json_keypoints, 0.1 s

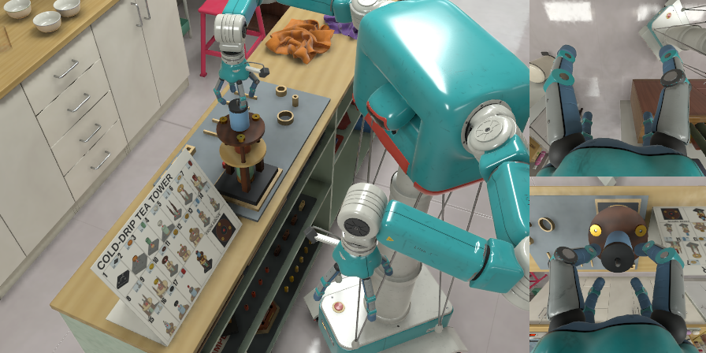R 423 -275 1162, 0 0 -100, 100 0 0, 64, tips 0 -39 123, 38 0 123, 0 38 123, -38 0 123. L 405 398 1213, 0 0 -100, 0 -100 0, 126, tips 0 73 123, 73 0 123, 0 -73 123, -73 0 123. Base. Camera 710 884 2118, -20 -65 -73, -94 34 -5
{"right": {"points": [423.2, -275.1, 1281.6, 381.6, -275.5, 1161.5, 465.3, -275.5, 1161.6], "thumb": [0.0, -38.6, 122.9], "index": [38.3, 0.0, 123.1], "middle": [0.0, 38.4, 123.1], "ring": [-38.4, 0.0, 123.3]}, "left": {"points": [405.3, 397.9, 1333.2, 404.9, 325.0, 1213.1, 404.7, 471.1, 1213.3], "thumb": [0.0, 72.7, 123.1], "index": [72.8, 0.0, 123.1], "middle": [0.0, -72.8, 123.1], "ring": [-72.8, 0.0, 123.1]}, "base": [0.0, 0.0, 0.000]}

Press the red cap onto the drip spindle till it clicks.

{"right": {"points": [423.2, -275.2, 1282.9, 381.3, -275.6, 1162.9, 465.4, -275.6, 1163.0], "thumb": [0.0, -38.9, 122.9], "index": [39.1, 0.0, 123.1], "middle": [0.0, 37.9, 123.2], "ring": [-37.9, 0.0, 123.3]}, "left": {"points": [405.4, 397.7, 1333.3, 405.0, 324.8, 1213.2, 404.8, 470.9, 1213.4]}, "base": [-0.1, 0.0, 0.000]}
